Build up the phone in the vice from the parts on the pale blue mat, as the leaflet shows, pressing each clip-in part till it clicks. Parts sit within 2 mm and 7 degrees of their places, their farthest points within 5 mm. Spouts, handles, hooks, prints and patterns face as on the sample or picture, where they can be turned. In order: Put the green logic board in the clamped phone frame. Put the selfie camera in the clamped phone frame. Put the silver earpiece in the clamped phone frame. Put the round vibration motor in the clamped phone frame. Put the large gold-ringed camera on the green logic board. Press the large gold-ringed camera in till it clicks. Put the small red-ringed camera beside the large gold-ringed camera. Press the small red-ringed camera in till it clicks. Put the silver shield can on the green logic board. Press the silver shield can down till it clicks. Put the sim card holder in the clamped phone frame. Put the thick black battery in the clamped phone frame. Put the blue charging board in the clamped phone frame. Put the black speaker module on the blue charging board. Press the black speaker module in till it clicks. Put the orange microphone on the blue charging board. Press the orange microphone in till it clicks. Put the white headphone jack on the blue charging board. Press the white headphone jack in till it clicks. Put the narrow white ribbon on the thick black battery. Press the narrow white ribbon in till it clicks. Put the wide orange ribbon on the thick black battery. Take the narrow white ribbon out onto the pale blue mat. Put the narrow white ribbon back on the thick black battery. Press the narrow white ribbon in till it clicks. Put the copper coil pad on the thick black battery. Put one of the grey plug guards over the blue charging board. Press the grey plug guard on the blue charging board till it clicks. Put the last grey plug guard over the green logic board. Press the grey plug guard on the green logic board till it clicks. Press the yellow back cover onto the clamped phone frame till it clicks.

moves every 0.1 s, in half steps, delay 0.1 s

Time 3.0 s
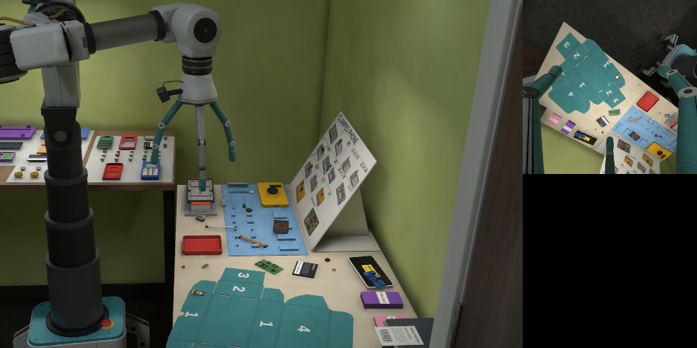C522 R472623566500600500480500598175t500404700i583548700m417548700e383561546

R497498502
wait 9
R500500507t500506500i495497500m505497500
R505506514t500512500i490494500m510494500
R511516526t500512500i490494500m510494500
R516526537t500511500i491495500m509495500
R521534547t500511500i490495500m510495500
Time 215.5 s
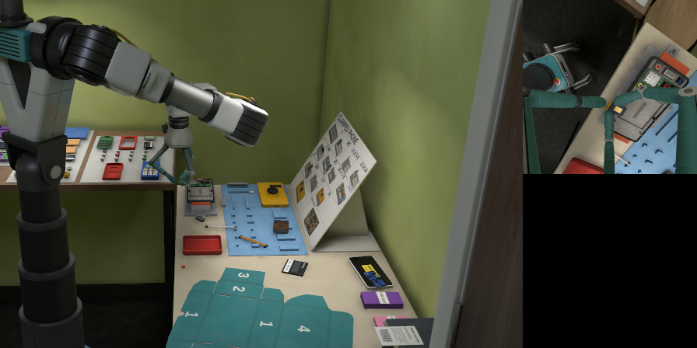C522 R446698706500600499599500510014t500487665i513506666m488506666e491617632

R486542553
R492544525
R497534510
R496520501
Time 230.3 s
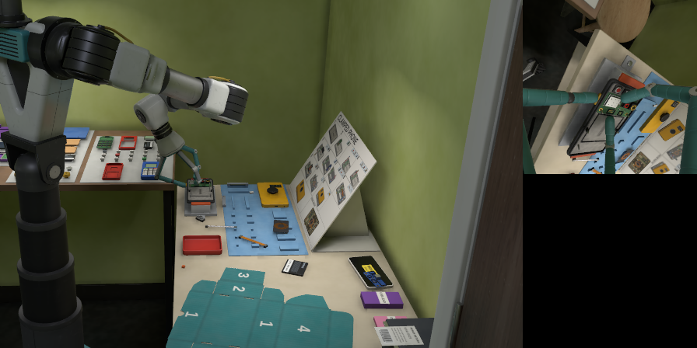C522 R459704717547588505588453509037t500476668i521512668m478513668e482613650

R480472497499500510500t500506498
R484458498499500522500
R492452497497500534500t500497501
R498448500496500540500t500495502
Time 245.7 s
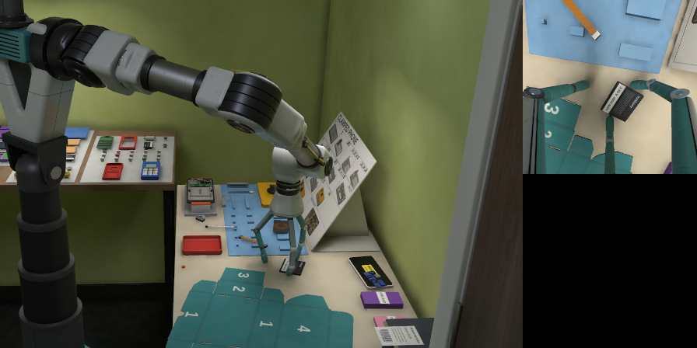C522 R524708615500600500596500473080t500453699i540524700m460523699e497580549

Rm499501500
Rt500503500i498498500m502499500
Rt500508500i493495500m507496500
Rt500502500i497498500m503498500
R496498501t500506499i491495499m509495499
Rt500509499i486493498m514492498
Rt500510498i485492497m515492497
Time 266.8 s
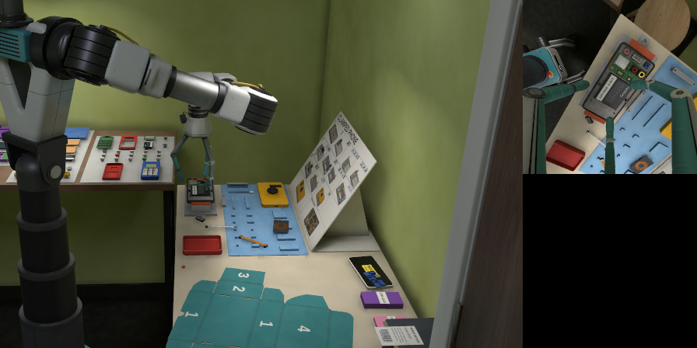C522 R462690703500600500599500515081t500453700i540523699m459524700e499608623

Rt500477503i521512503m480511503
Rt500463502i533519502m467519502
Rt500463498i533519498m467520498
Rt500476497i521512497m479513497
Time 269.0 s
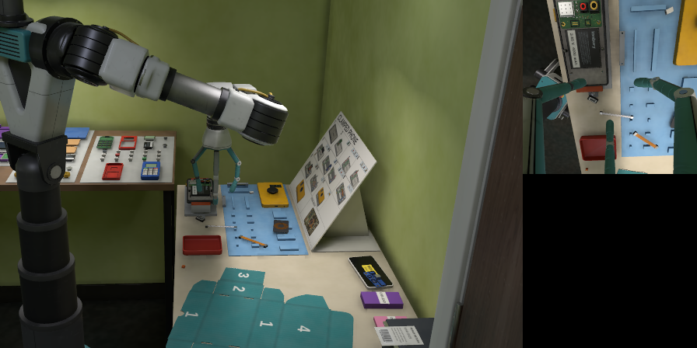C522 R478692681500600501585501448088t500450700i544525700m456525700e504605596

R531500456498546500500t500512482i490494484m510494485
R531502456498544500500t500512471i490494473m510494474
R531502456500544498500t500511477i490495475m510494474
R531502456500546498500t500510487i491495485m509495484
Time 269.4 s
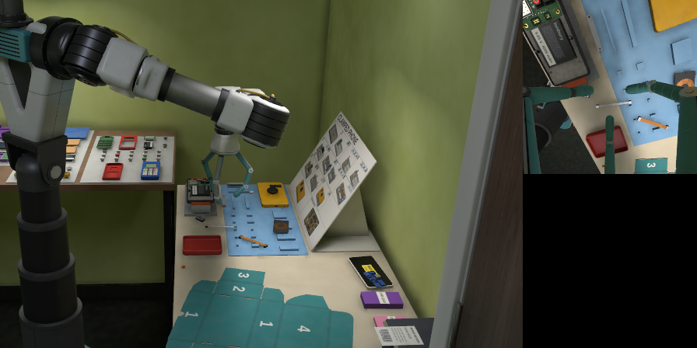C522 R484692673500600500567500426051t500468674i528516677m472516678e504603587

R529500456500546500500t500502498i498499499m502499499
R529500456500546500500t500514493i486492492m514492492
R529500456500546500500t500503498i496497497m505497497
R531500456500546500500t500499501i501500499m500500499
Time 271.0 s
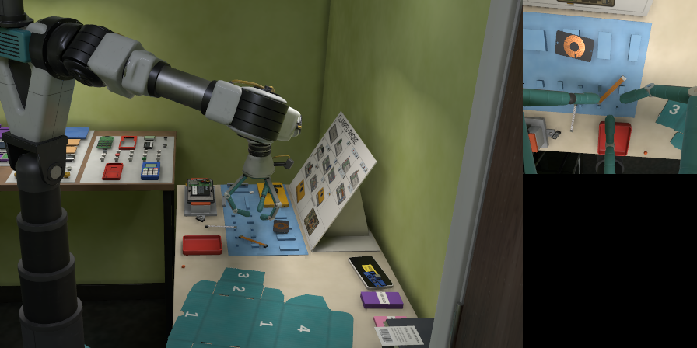C522 R507695642500600500459500409034t500476667i520512667m480511667e501589558

R531500456500546500500
R531500456500546500500
R529500456500546500500
R531500456500546500500
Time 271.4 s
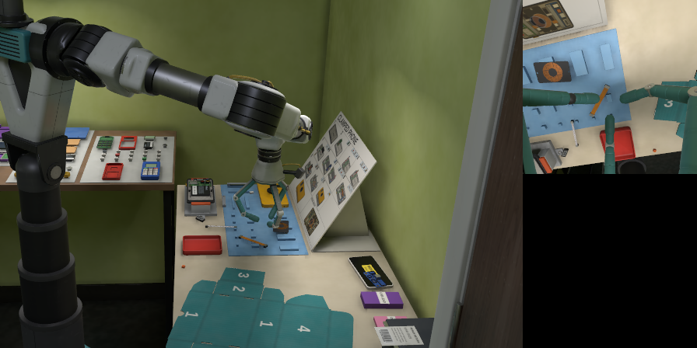C522 R513695634500600501435500424034t500476667i520512667m480511667e499584553

R531500456500546500500
R531502456500546500500
R531502458500546500500
R533500458500546500500
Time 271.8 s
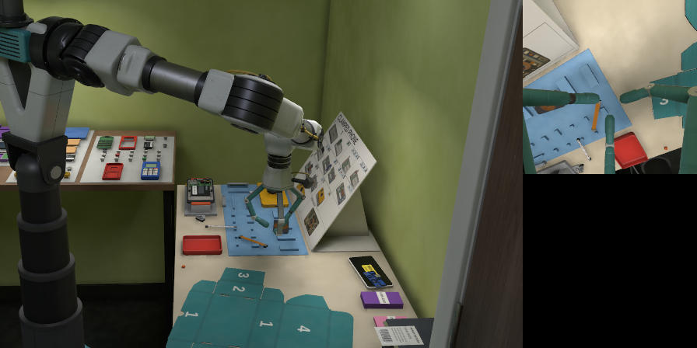C522 R520696626500600501416500446034t500476667i520512667m480511667e497580550

R534500461500544500500
R536500461498544500500
R538500465498546500500
R540500465500546500500
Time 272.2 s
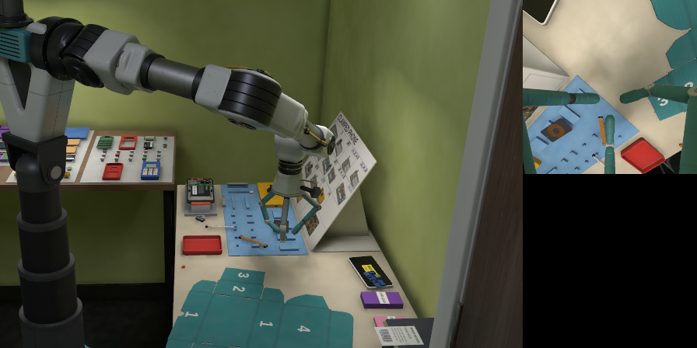C522 R526696619500600500404500471034t500476667i520512667m480511667e496578548

R541500468500546498500
R541500470500546498500
R543500472500546500500
R544500474500546500500
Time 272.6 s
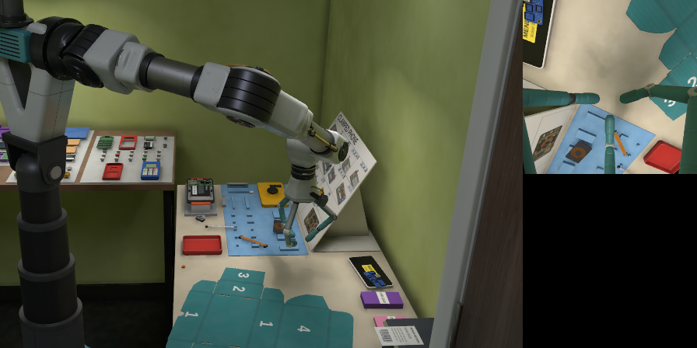C522 R534697613500600500400500500034t500476667i520512667m480511667e496577547

R546500475500544500500
R544500474500544500500
R544500474500546500500
R544500476500546498500
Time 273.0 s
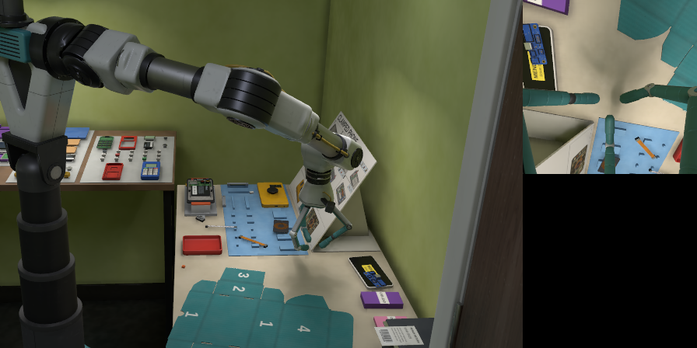C522 R543698609499600501404499528034t500476667i520512667m480511667e496578547

R546500475500546498500
R546498475500546500500
R546498475500546500500
R544500476500546500500
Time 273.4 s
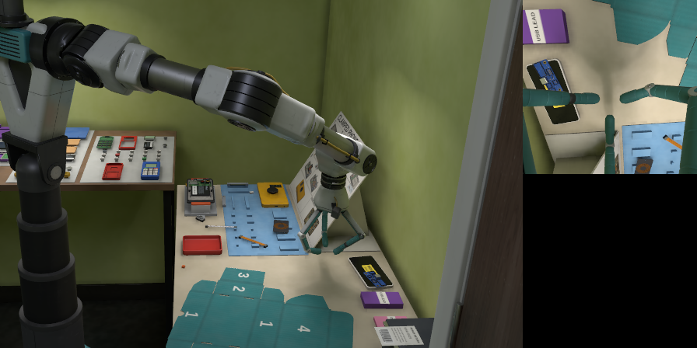C522 R552698604500600501416499555034t500476667i520512667m480511667e497580549

R544500474498546498500
R544500474498546498500
R546498475500546500500
R544500476500544500500
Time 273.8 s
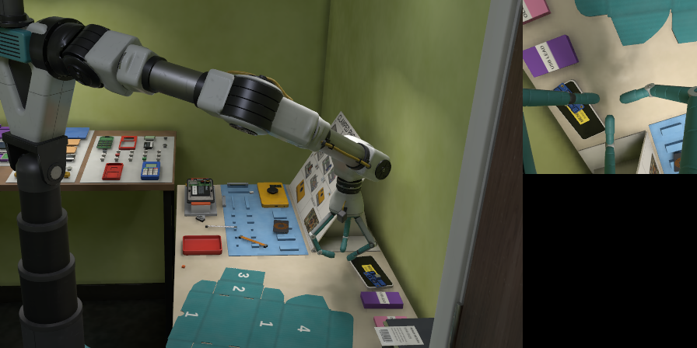C522 R560699599500600500435500576034t500476667i520512667m480511667e498583551

R544500474500544500500
R546498477500544498500
R552498479500534498500e516532539
R559500487500522498500
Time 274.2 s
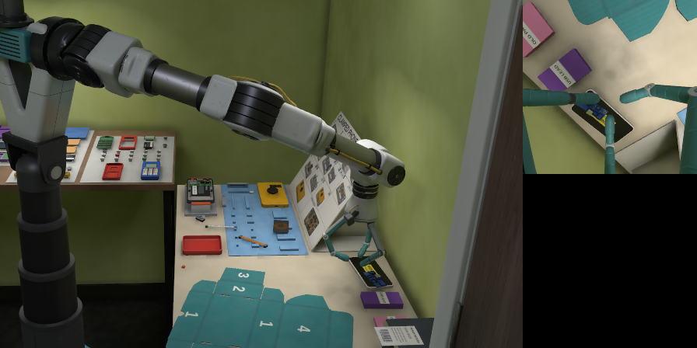C522 R569699595500600501459499591034t500476667i520512667m480511667e499587555

R559502509
R552504528498504500500
R535508534
R518510527
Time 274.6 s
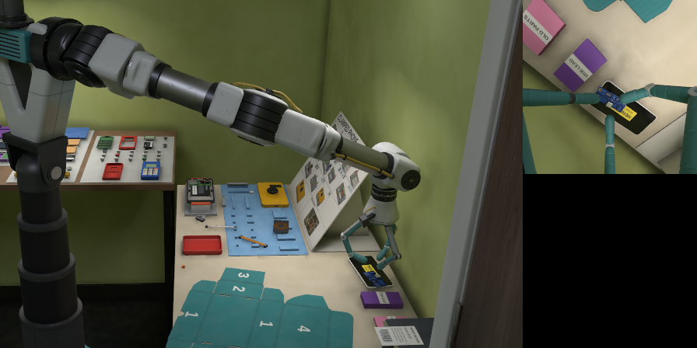C522 R580700597499600501465499594034t500476667i520512667m480511667e503594566

R506508513
hold
hold
hold
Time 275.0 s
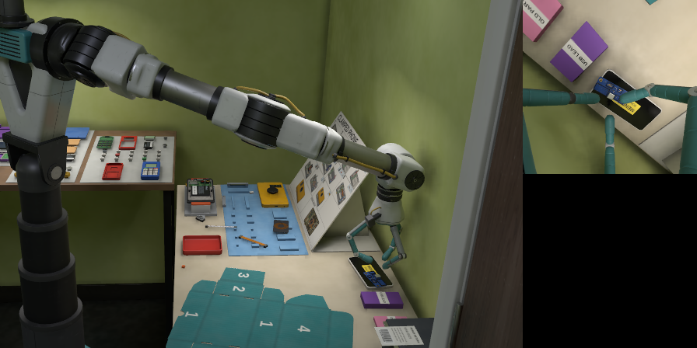C522 R582702599499600500465500594034t500476667i520512667m480511667e503596570

hold
R494502499
R496510501
R496524501
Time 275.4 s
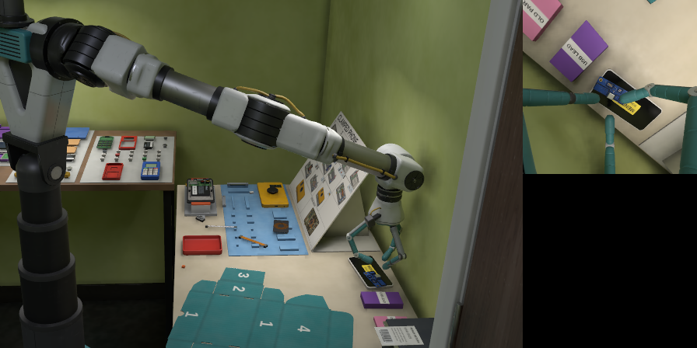C522 R582703599500600500465500594034t500476667i520512667m480511667e503597570

R497534504
R496532501500500498500
R496524501
R496510499
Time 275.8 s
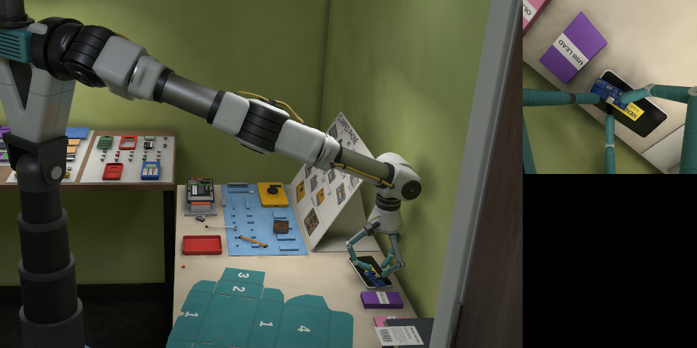C522 R582709600500600500465500594034t500476667i520512667m480511667e503601573

hold
hold
R494496499
hold
Rt500503500i498499500m502499500
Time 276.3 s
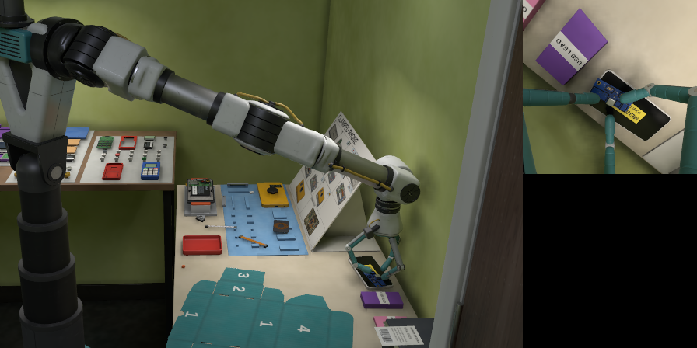C522 R583710600500600500465500594034t500476667i520512667m480511667e503601574

R494498501t500503499i497498499m503498499
R494500501t500512494i486492493m513492493
R494506501t500502499i498499499m502499499
R494510501t500508496i491495496m509495496
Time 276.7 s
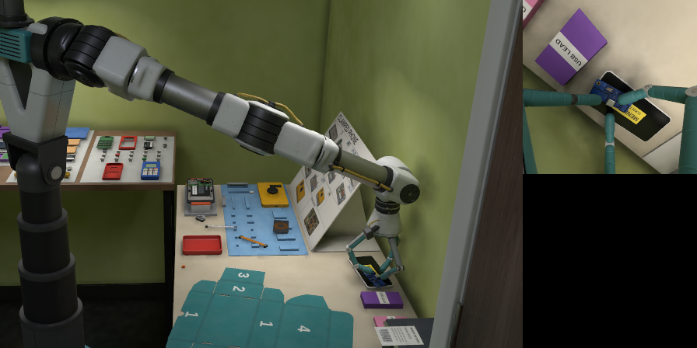C522 R582711600500600500465500594015t500485664i512507663m489506663e503602574

R494510501t500496504i506503504m494504504
R494506499t500496503
hold
Ri505503504
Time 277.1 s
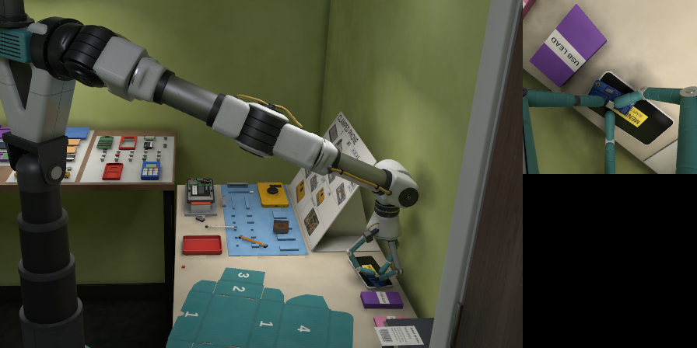C522 R583713600500600500465500594022t500481667i513507664m484509667e503603576

Ri505503505
R492500501i506504505
Ri507504506
Ri507505506
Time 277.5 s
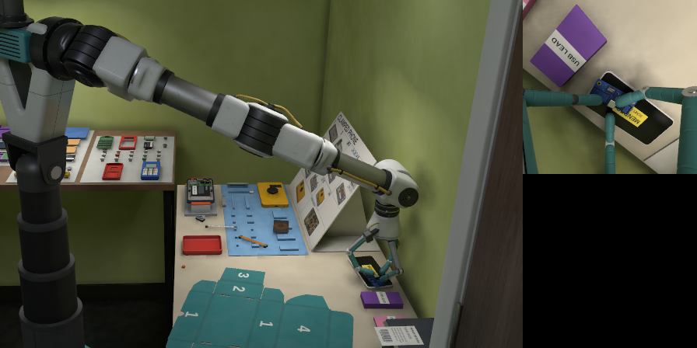C522 R582712600500600501465500594024t500481667i515508665m483510667e503603576

Ri507504506
Ri506504506
Ri506503506
Rt500502500i502501504m502499500
Rt500505500i498499502m504498500
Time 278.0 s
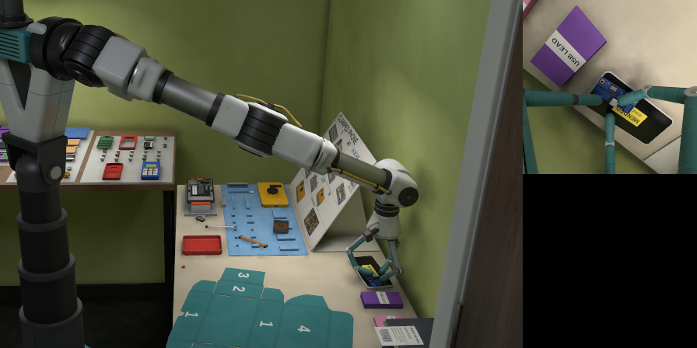C522 R582712600500600501465499594025t500481667i516510666m483510667e503603576

Ri497498502m504498500
Rt500505500m504498500
Rt500505500i498499502m504497500
Rt500505500i498499502m504497500
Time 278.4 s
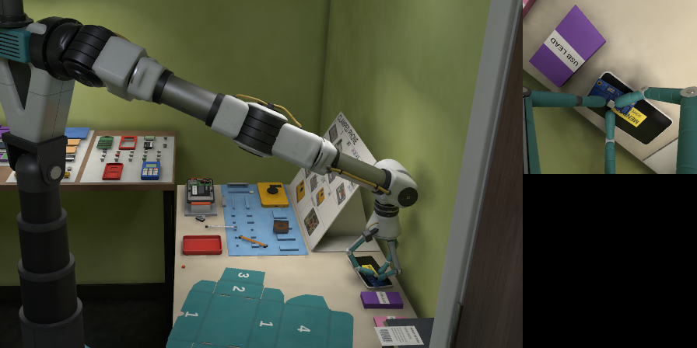C522 R582712600500600501465499594013t500488667i512507665m489507667e503603576

Rt500505501i498499503m504498501
Rt500501500i498499503m500500501
Rt500499500i498499503
Ri498499503
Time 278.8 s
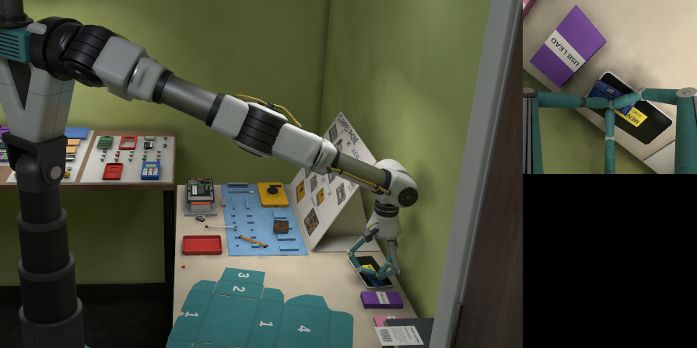C522 R582712600500600501465500594008t500491668i509505665m490506668e503603576

Ri498499503m500500499
Ri498499503
Ri498499503
Ri498499503
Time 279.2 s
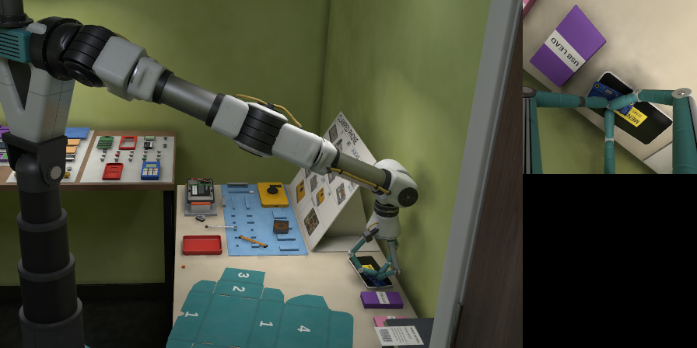C522 R582712600500600501465500594006t500490668i504502664m488506668e503603576

Ri498499503
Rt500503498i501501502m503499498
Rt500505497i500500501m506497497
hold
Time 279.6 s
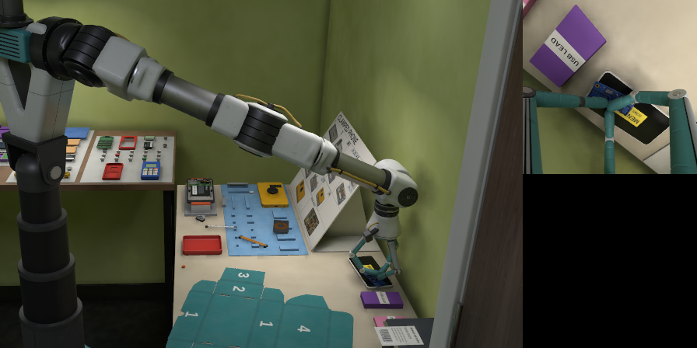C522 R582713600500600501465500594002t500491667i502502664m490505667e503603576

hold
Rt500503499i499499501
hold
hold
Rm504498498
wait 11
R494496499
hold
Rt500503498
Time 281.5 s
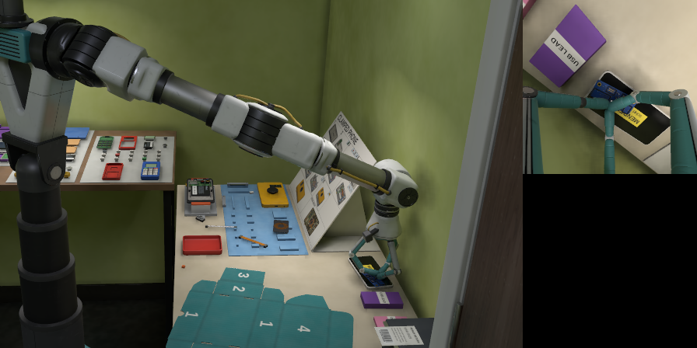C522 R582712600500600500465500594001t500492667i502502664m492504666e503603576

Ri498498500
R494496499
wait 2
Rt500503499
hold
Rt500502499i500499500m502500499
Rt500496500i506503502m498502500
Rt500489501i513507503m492505501
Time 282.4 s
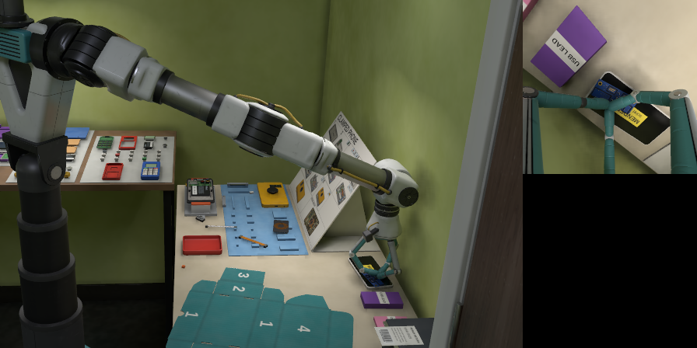C522 R582712600500600500465500594002t500492667i503503665m492504666e503603575

Rt500488501i515508503m491506501
Ri513507503
Ri510505503
Ri507504503
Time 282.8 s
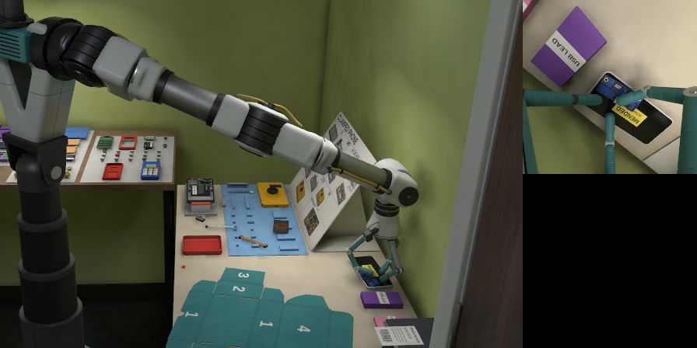C522 R582712600500600500465500594027t500480668i517510666m483510667e503603575

Rm499500500
Ri504502503
R494498501
hold
Ri503501504
hold
R494494501i502501504
R494490499
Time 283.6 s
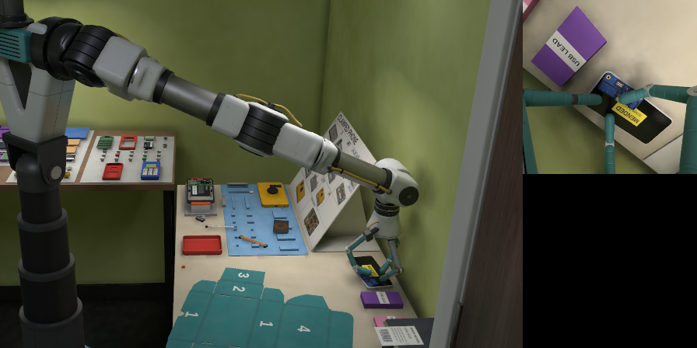C522 R582712600500600500465500594029t500480668i519511667m482510667e503602575

R494486499
R494484499i501501502
hold
Ri498499498
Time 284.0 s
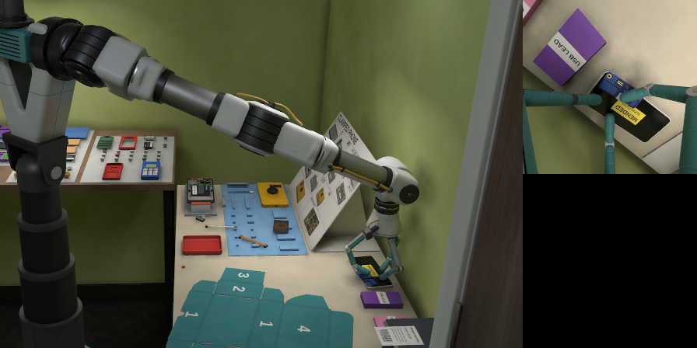C522 R582710600500600500465500594030t500480668i521512670m482510667e503601573

Ri497499498
hold
Ri499499499
hold
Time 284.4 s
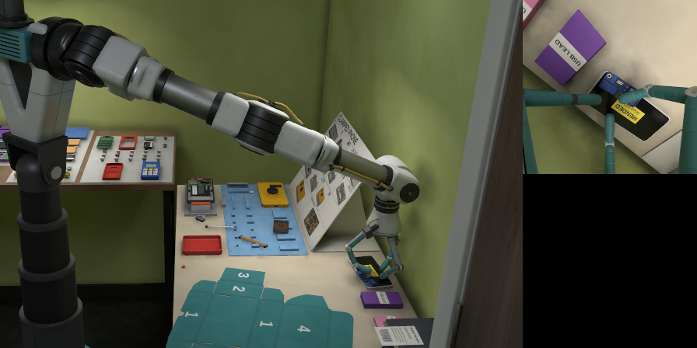C522 R582710600500600500465500594028t500480668i518510668m482510667e503601573

hold
R494494499
R494492499
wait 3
R494488501t500497500i502502500m498502500
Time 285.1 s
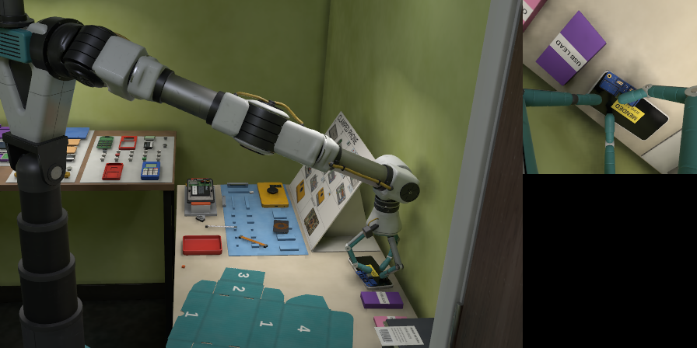C522 R582710600500600500465500594028t500480668i518510668m482510667e503601573

R492480501500498500500t500492500i507504500m493504500
R490478499500490500500t500491500i507505500m492505500
R488480498500482500500i505503500
R486486500500470500500m498501500
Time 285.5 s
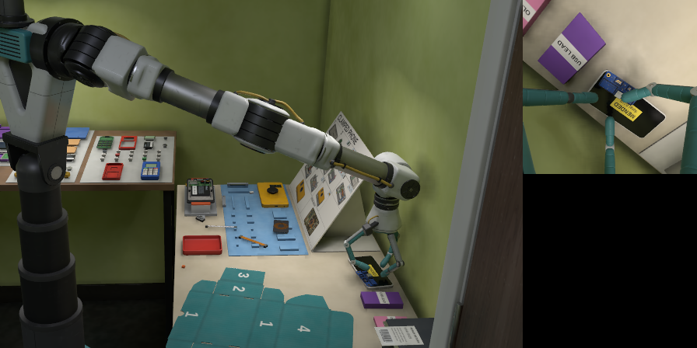C522 R581707600500600500462500592045t500471668i525514668m475515667e503598570

R486490500500462500500
R486492500500456498500
R488494498498454498500
R486496500498454498500
